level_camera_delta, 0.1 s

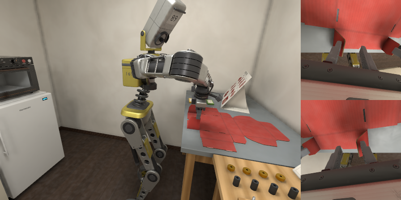R 276 331 739, 9 95 31, -24 32 -92, 46. L 321 330 913, -8 95 -31, -24 -32 -92, 46. Base. Camera 418, 1 32 95, 100 -2 0

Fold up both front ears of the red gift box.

R521480466490500503504 L536480519510500498503 B500500500
